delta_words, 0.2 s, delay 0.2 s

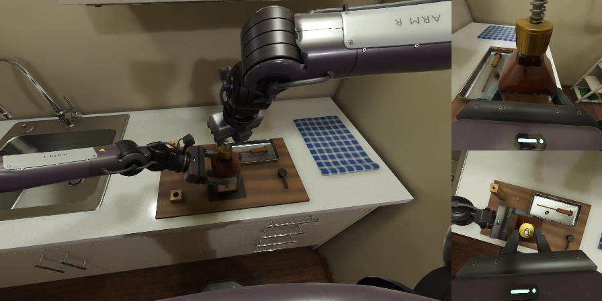R 4 357 343, -18 92 34, 89 0 46, 34. L -9 506 348, 89 45 11, 12 0 -99, 88. Base. Camera 610, 0 76 65, 100 0 0

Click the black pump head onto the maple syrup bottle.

R right 34 up 27 away 8 tipnear 2 cw 2 tipright 1 open 26 L right 1 down 1 tipaway 0 close 12 B500500500
